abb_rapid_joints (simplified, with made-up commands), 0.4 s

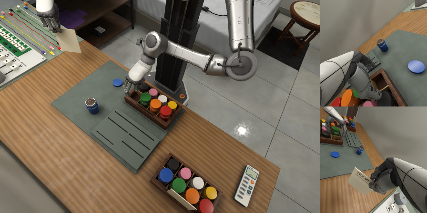R joints 73 87 -111 128 31 -19 54, 524 -306 222, 1 0 -100, 77 64 1, 0, tips 18 46 133, 25 60 134, 7 58 132, -11 43 71. L joints 38 47 -83 127 4 -81 92, 487 125 106, 1 0 -100, -100 6 -1, 73, tips 11 -6 134, 26 -95 135, 7 -95 135, -11 -43 71. Torso joints 860. Base. Camera 858 465 770, -47 -24 -85, -59 80 10
T_ROB_R: MoveAbsJ [73.2,87.3,-110.6,127.6,31.0,-19.1,53.8], v10, fine, tool0;
T_ROB_R: g_MoveTo 0.0;
T_ROB_R: Set_thumb [17.8,45.8,133.3];
T_ROB_R: Set_index [24.5,59.7,134.1];
T_ROB_R: Set_middle [7.3,58.2,132.4];
T_ROB_R: Set_ring [-10.7,42.9,71.4];
T_ROB_L: MoveAbsJ [37.9,47.3,-83.1,126.6,3.6,-81.2,92.2], v10, fine, tool0;
T_ROB_L: g_MoveTo 72.7;
T_ROB_L: Set_thumb [11.3,-6.2,133.6];
T_ROB_L: Set_index [25.7,-94.8,135.3];
T_ROB_L: Set_middle [6.7,-95.5,135.3];
T_ROB_L: Set_ring [-10.7,-43.4,70.8];
Set_torso [860.2];
Set_base [0.0,0.0,0.0];

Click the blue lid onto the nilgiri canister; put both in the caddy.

T_ROB_R: MoveAbsJ [73.0,87.3,-110.5,127.6,30.9,-19.1,53.9], v10, fine, tool0;
T_ROB_R: Set_thumb [22.0,65.9,124.5];
T_ROB_R: Set_index [22.9,49.8,130.0];
T_ROB_R: Set_middle [6.1,49.2,127.6];
T_ROB_R: Set_ring [-10.6,42.9,71.5];
T_ROB_L: MoveAbsJ [39.7,30.9,-85.1,118.8,3.0,-91.3,95.6], v300, fine, tool0;
T_ROB_L: g_MoveTo 72.6;
T_ROB_L: Set_thumb [11.8,-6.9,133.7];
T_ROB_L: Set_index [25.8,-94.9,135.3];
T_ROB_L: Set_middle [6.9,-95.6,135.2];
T_ROB_L: Set_ring [-10.7,-43.4,71.0];
